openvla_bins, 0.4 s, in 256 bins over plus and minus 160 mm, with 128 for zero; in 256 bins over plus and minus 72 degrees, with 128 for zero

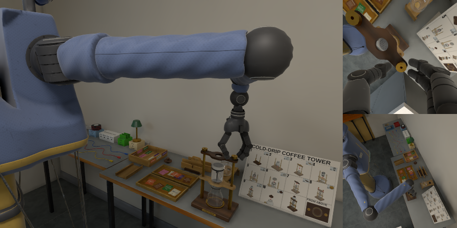R 285 186 1015, -2 97 25, 99 -2 16, 41, tips 0 -32 176, 15 31 178, -15 31 178. Base. Camera 735, 2 -97 -25

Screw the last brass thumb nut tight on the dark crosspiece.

128 127 127 129 65 111 71 128 128 128 128 127 128 128 127 128 128 128 128
